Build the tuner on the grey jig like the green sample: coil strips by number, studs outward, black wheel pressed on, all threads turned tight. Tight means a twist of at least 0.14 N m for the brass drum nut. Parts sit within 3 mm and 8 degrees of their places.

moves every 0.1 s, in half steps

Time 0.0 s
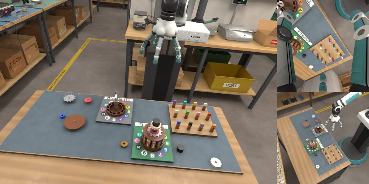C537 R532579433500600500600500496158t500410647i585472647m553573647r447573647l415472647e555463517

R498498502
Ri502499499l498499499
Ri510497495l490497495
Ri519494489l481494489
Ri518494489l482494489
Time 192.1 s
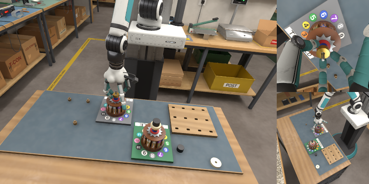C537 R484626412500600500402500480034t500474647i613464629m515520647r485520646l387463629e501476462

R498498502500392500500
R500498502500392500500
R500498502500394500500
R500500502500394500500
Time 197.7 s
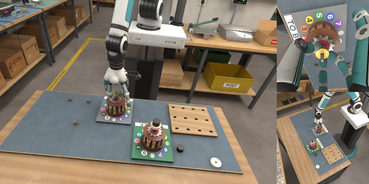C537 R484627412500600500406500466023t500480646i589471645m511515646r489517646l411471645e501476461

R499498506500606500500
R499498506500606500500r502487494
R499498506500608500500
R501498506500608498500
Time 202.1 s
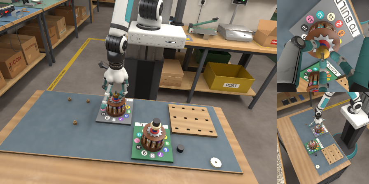C537 R484627412500600500600500506034t500475646i612463629m515520647r485521647l387463629e501476461

R498498502500394500500
R500498502500392500500t500503500m498497500r502497500
R500498502498394500500t500504500m497496500r503496500
R500498502498412500500t500504500m497496500r503496500
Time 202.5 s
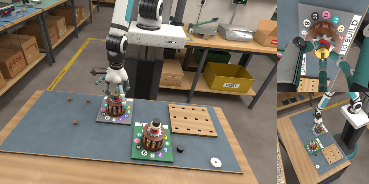C537 R484626412500600500567500574028t500478647i612463629m513518647r487518647l387463629e501476461

R500498502500442500500m497495500r503495500
R500500502500470500500t500499500m500499500r503495500
Rt500501499m499498499r501499499
R498498502t500507497i498501502m496495496r503496497l502501502
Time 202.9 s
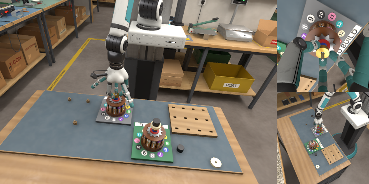C537 R484627412500600500551500586026t500478647i612463629m512517647r488516647l387463629e501476461

Rt500512495i494502505m493491495r505494495l506502505
Rt500510496m494492496
Ri494502505m495492496l506502505
Ri494502505l506502505
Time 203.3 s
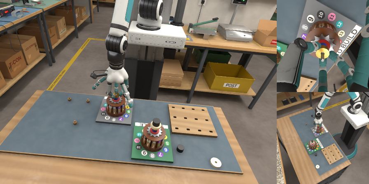C537 R484627412500600500551500586024t500480646i606466635m512516647r489516647l393465634e501476462

R498498502500514500500i494502505l506502505
R498498502500536500500i494502504l506502504
R500498502500562500500i494502504l506502504
R500498502500588500500i493502504m494492495r505493496l506502504
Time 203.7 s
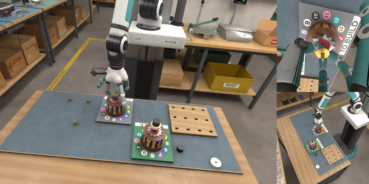C537 R484627412500600500577500564024t500480646i599468640m512516647r489516646l401468640e501476461

R498498502500602500500t500510495i493502504m493491494r506492495l507502504
R498498502500606500500t500511494i493502504m492490494r507491495l507502504
R498498502500608500500t500512493i494502503m493489493r507491494
R498498502500608498500t500512494l504502502
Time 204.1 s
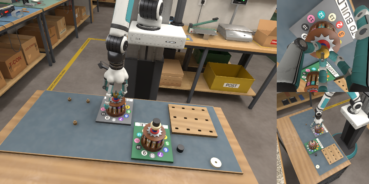C537 R484627412500600500600500490023t500480646i591470644m511516647r489516647l408470644e501476461

R498498502500608498500i497501501l503501501
R498498502500608500500
R498498502500608500500
R498498504500606500500
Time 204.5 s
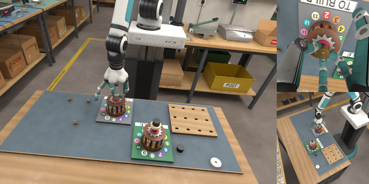C537 R484627412500600500562500422023t500480646i589471645m512516647r489516646l410471645e501476461

R498498504500606500500
R500498504500608500500
R500498504500608498500
R500498504500608498500
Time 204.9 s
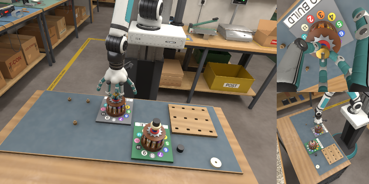C537 R484627412500600500488500401023t500481646i589471645m512516647r489516646l410471645e501476461

R498498502500608500500
R500498502500606500500t500511494m491489493r507490494l501500501
R500498504500606500500
R500498504500608500500
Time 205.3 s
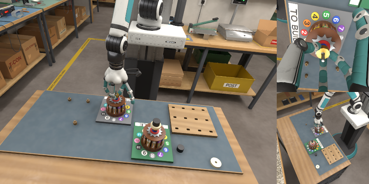C537 R484627412500600500427500432023t500480646i589471645m512517647r490516646l410471645e501476461

R500498502500608500500
R500498502500606498500
R500498502500606498500
R500498502500608500500
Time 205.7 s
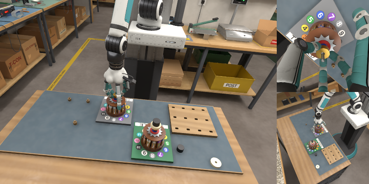C537 R484627412500600500401500514023t500480646i589471645m512517647r489516646l411471645e501477461

R500498502500608500500
R500498502500608500500
R500498502500608500500
R500498502500606500500
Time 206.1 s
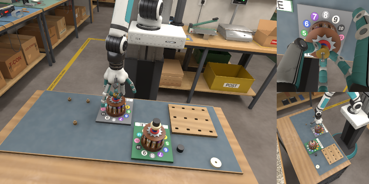C537 R484627412500600500442500581023t500480646i589471645m512517647r489516646l411471645e501477461

R500498502500606500500
R498498502500608500500t500510495m491490494r506491495
R498498502500588500500t500505497m496495497r503496497
R500498502500558500500t500501500m501500500r501500500
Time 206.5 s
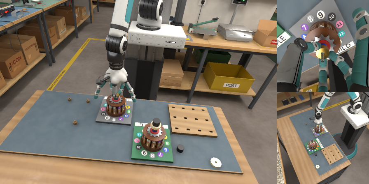C537 R484627412500600500507500600024t500480646i589471645m512517647r489516646l411471645e501477461

R500498502500530500500t500499500m501501500r500501500
hold
Rm500501500r499501500
Rt500499500m500501500
Rt500497499m502503499r498503499
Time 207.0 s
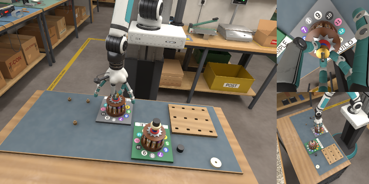C537 R484627412500600500515500599028t500478647i589471645m513518647r488518647l411471645e501477461

Rt500497499
Ri504499498m502502500r498502500l496499498
R498500502t500499501i514496492r498501501l487496492
Rt500500501i516495491l483495490
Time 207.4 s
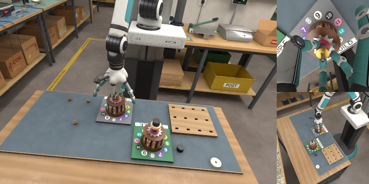C537 R484627412500600500515500599034t500475646i593470643m515521647r486520646l407470643e501477461

Ri513496492l485495490
Ri511496492m499500500l488496491
Ri508497493l495498495
R500498502500496500500l493498494
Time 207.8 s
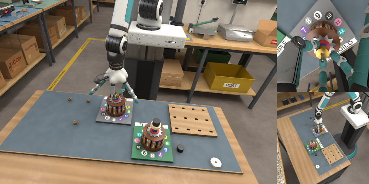C537 R484627412500600500515500599034t500475647i610464631m515521647r486520647l391464633e501477461

R500498502500478500500i503499497l496499496
R500498502500456500500i504499496
R498498502498430500500i504499496
R498498502498410500500
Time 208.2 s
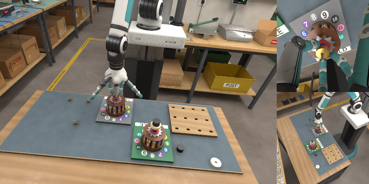C537 R484627412500600500475500597034t500475647i610464632m515521647r486520647l388463629e501477461

R500498502500402500500i504499496
R500500502500400500500
R500500502500400500500
R498498502500400500500
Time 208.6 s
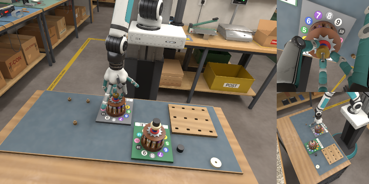C537 R484627412500600500416500554034t500475647i611464631m515521647r486520647l387463629e501477461

R498498502500400500500
R498498502500402500500
R500498502500402500500
R500498502500400500500
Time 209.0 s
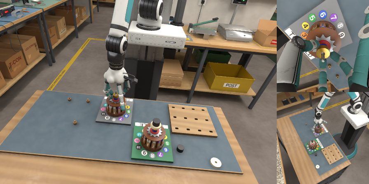C537 R484627412500600500401500484034t500475647i611464631m515521647r486520647l387463629e501477461

R500498502500400500500
R500500502500400500500t500502500i502499498m499498500r501498500
R498500502500402500500t500505500m497495500r503495500
R498498502500408500500t500505500
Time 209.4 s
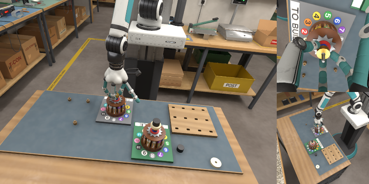C537 R483627412500600500438500422028t500478647i612464630m513518647r487518647l387463629e501477461

R500498502500432500500t500505500m497495500r503495500
R500498502500460500500t500501500m499499500
R500498502500482500500t500505497i500500499m497495497r505496497l501500501
Rt500510494i497501503m494492494r508493494l505502504
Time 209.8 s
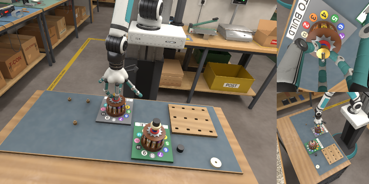C537 R484627412500600500461500408025t500480647i611464631m512517647r487516648l388463630e501476461

R500500502t500512494i494502505m494491494r508492494l506502505
Rt500508496i493502505m495493496r507494495l506502505
Rt500508496i493502505l506502505
Ri494502505r507493495l506502505
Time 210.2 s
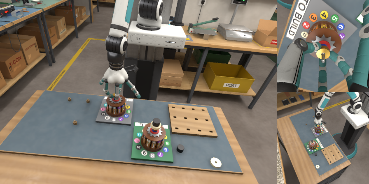C537 R484627412500600500461500408024t500481646i603467637m512517647r487516647l395466636e501477461

R500498502500504500500t500511494i494502504m493491494r509491494l506502504
R500498502500524500500t500517490i494502504m490486491r512487490l506502504
R500498502500546500500t500519489i497501502m489485490r513485489l506502504
R500498502498572500500i496501502m488485490l507502504
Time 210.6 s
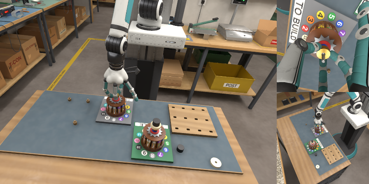C537 R484627412500600500440500420022t500481646i598468641m513516646r489516646l402468640e501477461

R500496502498594500500t500521487m486484488r513483488l507502504
R500496500500602498500t500522486m484483487r513482487l507502504
R500498500500602498500i497501502l505502503
R498496500500602500500i497501502
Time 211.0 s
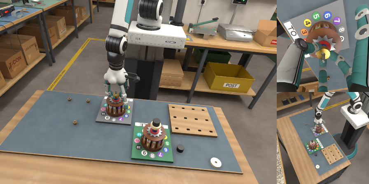C537 R484627412500600500402500483022t500482646i593469643m512515646r489516646l410471645e501477461

R498496502500604500500
R498498502500604500500i499500500
R498496502500600500500
R498496502500588500500
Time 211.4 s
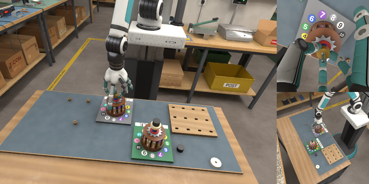C537 R484627412500600500416500554022t500482646i591470644m512515646r489516646l410471645e501477461

R498498502500576500500i498501500m484484487
R498496502500562500500
R498496502500552500500
R498498502500546500500
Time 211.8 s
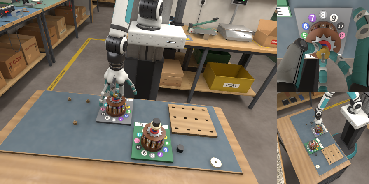C537 R484627412500600500448500585022t500482646i589471645m512515646r489516646l410471645e501477461

R498496502500544500500
R498496502500540500500
R498496502500538500500
R498496502500536500500i500500501m482486487r512481487
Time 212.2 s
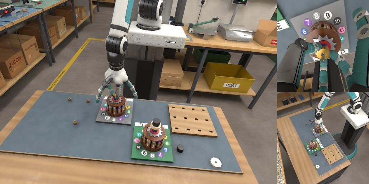C537 R484627412500600500475500597022t500482646i589471644m514514646r491517646l410471645e501477461

R498496502500532500500
R498496504500530500500
R498496504500526500500t500516491m488489492r508485492
R498496504500516500500t500505498m496497498r502495498
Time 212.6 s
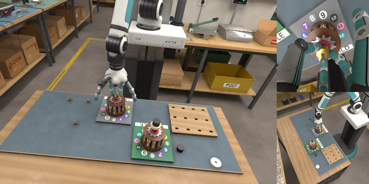C537 R484627412500600500494500600022t500481646i589471645m515513646r491518646l410471645e501477461

R498494504t500499500i500500499m500501500r499500500
hold
Rt500500499m499502499r499500499
Rt500500499m500502500r499501500
Rt500498499m502503500r498503500
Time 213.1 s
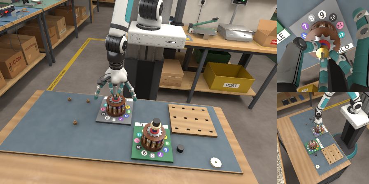C537 R484627412500600500496500600027t500478646i589471644m515516646r489519646l410471645e501476461

hold
R498498502500494500500m501502500
R498500502500482500500i505499498r499501500l496499498
R500500502500466500500t500501501i524492485m496500500r500496500l477492484
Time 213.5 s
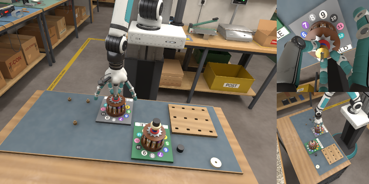C537 R483627412500600500490500599032t500477646i590471644m516518646r488521647l410471645e501476461

R500500502500446500500t500503501m495498500r501495500
R500500502500440500500r501495500
R500500502498454500500t500505500m497497500r502495500
R500500502498472500500t500499500m497496500r500499500
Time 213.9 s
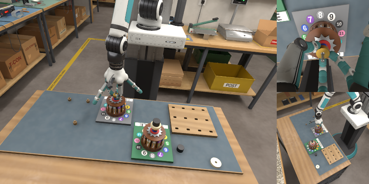C537 R484627412500600499452500588026t500479647i612463629m512517647r487517648l388463630e501477461

R498498502500488500500t500504498m499498499r503497498
Rt500509495i496501504m497494496r506494495l503501503
Rt500514493i494502505m495491494r508491494l506502505
Rt500514493r507491494
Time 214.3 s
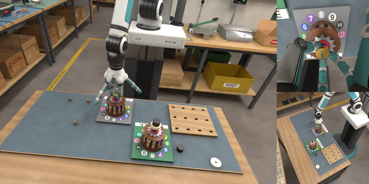C537 R484627412500600500449500586024t500479647i608464633m511516646r489516646l391465633e501477461

Rt500510495i494502505m497494496r504493496l506502505
Rt500510495i494502505m496493496r505492496l506502505
R500498502500504500500t500515492i494502504m494490494r507489493l506502505
R500498502500520500500t500519489i494502504m492487492r509486491l506502504
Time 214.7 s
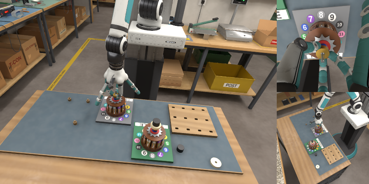C537 R484627412500600500452500588023t500480646i601467638m511516646r489516646l398467638e501477461

R500498502500534500500t500518490i494502504
R500498502500540500500i494502504l503501502
R498496502500538500500i493502504r506485492l505502503
R498496502500532500500
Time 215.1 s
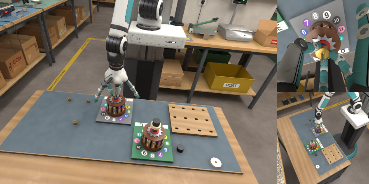C537 R484627412500600500478500597022t500480646i594469643m513513646r491518646l403468642e501477461

R498498502500530500500t500519489i496502502m487490491r505482490
R500498502500526500500t500521487i496502502m485489490r507480489l503501501
R498496502500522500500t500514492i498501501m490492493r506488493l501500501
Rt500503499i501499500m497498499r502497499l499500500
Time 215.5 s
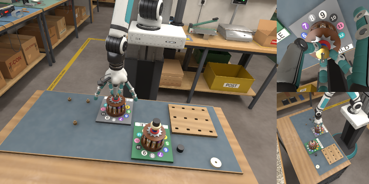C537 R484627412500600500495500600022t500481646i591471644m515512645r490516646l406469643e501477461

R498494502t500499500i502499499m499501500r500501500l498499499
Rt500499500i502499499m499502500
Rt500499499m499502499r499501499
Rm500501499
Rt500498500m502503500r498502500
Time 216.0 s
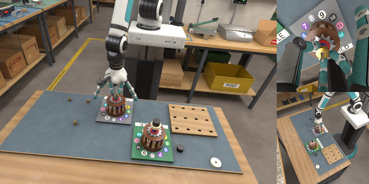C537 R483627412500600500495500600027t500478646i593469643m515514645r489519646l405469642e501476461

R500498502500496500500t500498500
R500500502500482500500t500498500m501502500
R500500502498466500500t500502500i520494486m496501501r500498500l483495487
R500500502498448500500t500504500m495500501r501496500
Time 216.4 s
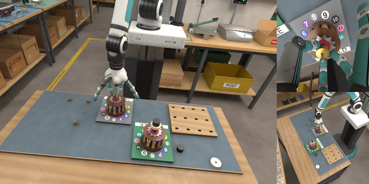C537 R484627412500600500482500598030t500476646i597468641m516517646r488520646l402468641e501477461

R498500502500440500500m496499501r501496500
R498500502500454500500t500504500m497497500r502496500
R500500502500474500500t500499500m497496500r500501500
R500498502500488500500t500501499m499499499r501499499
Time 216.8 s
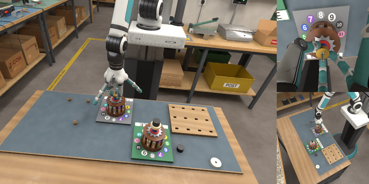C537 R484627412500600500450500587026t500478647i612464630m512516648r487518647l388464630e501477461

Rt500506497i499500501m497496497r504495497l501500501
Rt500510496i495501504m496494496r505493496l505502505
Ri494502506l506502505
Rt500509495i494502505m496493496r504492496l506502505
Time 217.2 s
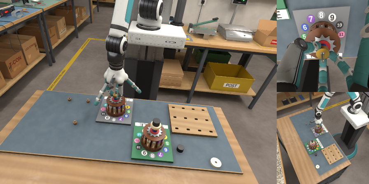C537 R484627412500600500449500586024t500480646i608465634m511516647r488517647l393465634e501477461

Ri494502505m496492496l506502505
R500498502500506500500t500512494i494502505m494490495r506490495l506502505
R500498502500520500500t500517491i494502505m492486492r509486492l506502504
R500498502500534500500i495502504l506502504
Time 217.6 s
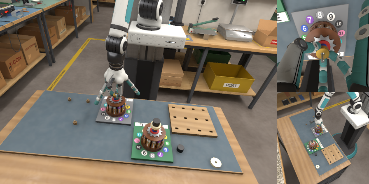C537 R484627412500600500455500589023t500480646i602467638m512515646r489517646l398467639e501477461

R500498502500538500500t500517490i498501502m491487491
R498498502500536500500r506485492l506502503
R498498502500534500500t500517490m488489491r505484491
R500498502500530500500t500520489m486488490r506481490l505501503
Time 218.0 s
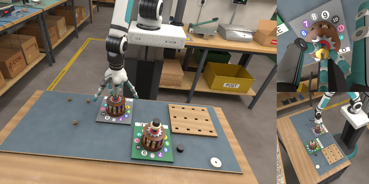C537 R484627412500600500483500599022t500481646i598468641m514512646r490517646l406470643e501477461

R500498502500526500500t500522486m484487488r507479488l505501502
R498496502500522500500t500515492i501500499m489491493r506487493l503501501
Rt500503499i501500500m496498499r502497499l499500499
Rt500499500m499501500r500501500
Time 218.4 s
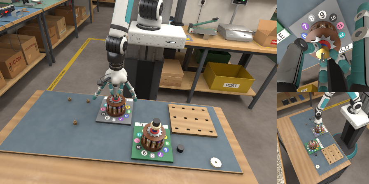C537 R484627412500600500495500600023t500480646i597469642m516512646r490517647l408470644e501477461

Rt500499500m499502500
R500496502t500499499r499501499
Ri499500501m500502499
Rt500498499m501503499r498502499
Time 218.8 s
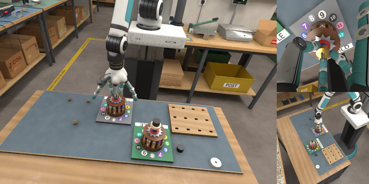C537 R484627412500600500495500600027t500478646i599468641m516514646r489518646l407470643e501477461

Rt500497499i499500501r499502500
R498500502498488500500t500498500i501500500
R498500502498474500500t500499501i512496490m498503501r498500501l481494486
R500500502500454500500t500502501i515495488m496500501r500497501
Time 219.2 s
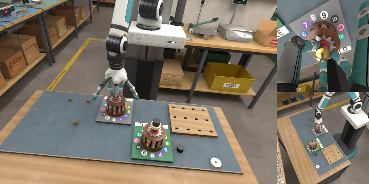C537 R483627412500600500482500598031t500476646i603467638m515518646r487520646l398467638e501476461

R500500502500440500500t500503501r501496501
R500500502500448500500t500504500m496497500r502496500
R498498502500466500500t500504500m497496500
R498498502500482500500t500501500m499500500r501499499
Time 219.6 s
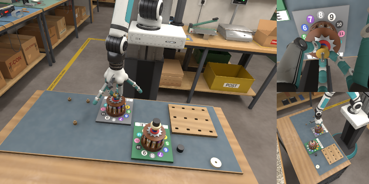C537 R484627412500600500452500588026t500478647i612464630m512517647r487517647l388464629e501477461

Rt500505498m498497498r504496498
Rt500509495i497501503m496493495r507492495l502500502
Ri493502506l505501504
Rt500510495l506502505
